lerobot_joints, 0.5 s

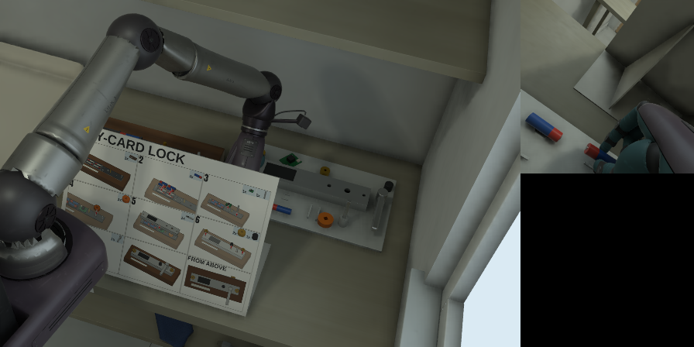R joints -2 73 -33 61 14 84 145, 530 -182 847, 0 0 -100, -98 -20 0, 1, tips 15 35 124, 16 59 126, 6 44 66, -10 40 58, -21 40 53. Torso joints 738. Base. Camera -358 -563 1938, 63 26 -73, 46 -88 9
{"j1.pos": -2.2, "j2.pos": 73.2, "j3.pos": -32.8, "j4.pos": 61.5, "j5.pos": 14.1, "j6.pos": 84.1, "j7.pos": 144.7, "grip.pos": 1, "thumb_x.pos": 15.1, "thumb_y.pos": 35.0, "thumb_z.pos": 124.3, "index_x.pos": 16.2, "index_y.pos": 58.7, "index_z.pos": 125.6, "middle_x.pos": 6.4, "middle_y.pos": 44.0, "middle_z.pos": 65.8, "ring_x.pos": -9.5, "ring_y.pos": 40.4, "ring_z.pos": 57.8, "little_x.pos": -21.2, "little_y.pos": 40.2, "little_z.pos": 52.6, "t1.pos": 737.8, "forward.pos": 0.0, "left.pos": 0.0, "turn_left.pos": 0.0}

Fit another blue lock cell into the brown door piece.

{"j1.pos": -15.8, "j2.pos": 59.4, "j3.pos": -34.1, "j4.pos": 80.4, "j5.pos": 0.7, "j6.pos": 70.0, "j7.pos": 128.0, "grip.pos": 0, "thumb_x.pos": 16.1, "thumb_y.pos": 46.8, "thumb_z.pos": 120.3, "index_x.pos": 17.6, "index_y.pos": 47.1, "index_z.pos": 121.2, "middle_x.pos": 6.5, "middle_y.pos": 44.4, "middle_z.pos": 63.0, "ring_x.pos": -10.1, "ring_y.pos": 41.3, "ring_z.pos": 56.4, "little_x.pos": -21.2, "little_y.pos": 41.1, "little_z.pos": 50.9, "t1.pos": 737.9, "forward.pos": 0.0, "left.pos": 0.0, "turn_left.pos": 0.0}
